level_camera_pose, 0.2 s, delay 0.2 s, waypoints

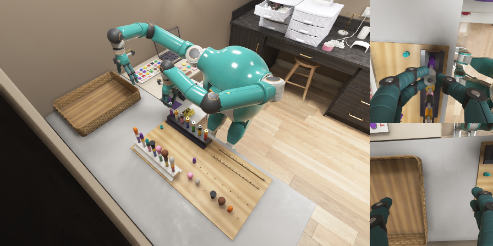R -348 690 942, 0 100 0, 74 0 -67, 126, tips 0 -75 146, 12 74 147, -12 74 147. L -100 797 822, 0 100 -4, 67 3 74, 9, tips 0 14 145, 12 -12 146, -12 -12 146. Base. Camera 955, -2 76 64, 100 2 0
R413672485500600500574500433126t500500500i500500500m500500500 L475699456500600496567503574009t500500500i500500500m500500500 B500500500

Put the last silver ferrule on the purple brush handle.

L475703456500600496567503574000t500492497i500504498m500506498
